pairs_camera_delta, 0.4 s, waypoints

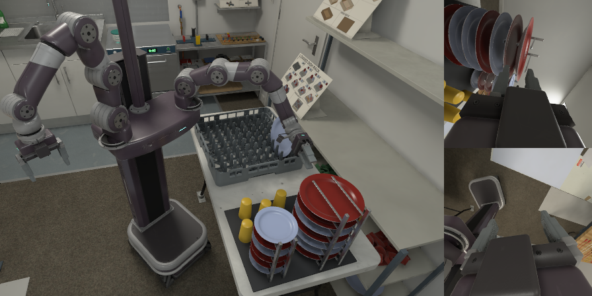R -546 64 897, -3 76 64, -70 44 -56, 94. L 358 60 1148, 25 79 -56, 6 -59 -81, 36. Base. Camera 1083, 3 -76 -65

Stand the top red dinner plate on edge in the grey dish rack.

R: position x=+0 y=+0 z=+0 | L: position x=+2 y=+14 z=-13 rotation rx=-1.7 ry=-2.4 rz=+0.4 | base forward=+0 left=+0 turn_left=+0.0
